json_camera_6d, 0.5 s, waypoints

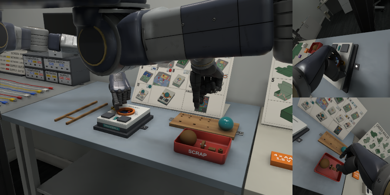R 152 12 684, -1 95 32, 48 -28 83, 12, tips 15 28 124, 15 66 126, 6 44 74, -10 40 66, -21 39 59. L -116 43 914, -1 95 32, -24 -31 92, 12, tips 18 -28 106, 17 -65 108, 6 -44 69, -10 -41 61, -22 -40 54. Base. Camera 382, 0 -95 -32
{"right": {"position": [0.152, 0.012, 0.684], "rotation": [-0.879, -0.159, 0.450, 0.477, -0.276, 0.834], "gripper": 0.012, "thumb": [0.015, 0.028, 0.124], "index": [0.015, 0.066, 0.126], "middle": [0.006, 0.044, 0.074], "ring": [-0.010, 0.040, 0.066], "little": [-0.021, 0.039, 0.059]}, "left": {"position": [-0.116, 0.043, 0.914], "rotation": [-0.970, 0.070, -0.234, -0.245, -0.315, 0.917], "gripper": 0.012, "thumb": [0.018, -0.028, 0.106], "index": [0.017, -0.065, 0.108], "middle": [0.006, -0.044, 0.069], "ring": [-0.010, -0.041, 0.061], "little": [-0.022, -0.040, 0.054]}, "base": [0.000, 0.000, 0.000]}

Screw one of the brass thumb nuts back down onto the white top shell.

{"right": {"position": [0.151, 0.012, 0.684], "rotation": [-0.879, -0.159, 0.450, 0.477, -0.276, 0.834], "gripper": 0.012, "thumb": [0.015, 0.027, 0.124], "index": [0.015, 0.066, 0.126], "middle": [0.006, 0.043, 0.074], "ring": [-0.010, 0.040, 0.066], "little": [-0.021, 0.039, 0.059]}, "left": {"position": [-0.117, 0.041, 0.916], "rotation": [-0.365, 0.295, -0.883, -0.931, -0.118, 0.346], "gripper": 0.011, "thumb": [0.017, -0.028, 0.106], "index": [0.017, -0.066, 0.108], "middle": [0.006, -0.043, 0.074], "ring": [-0.010, -0.041, 0.065], "little": [-0.021, -0.040, 0.058]}, "base": [0.000, 0.000, 0.000]}
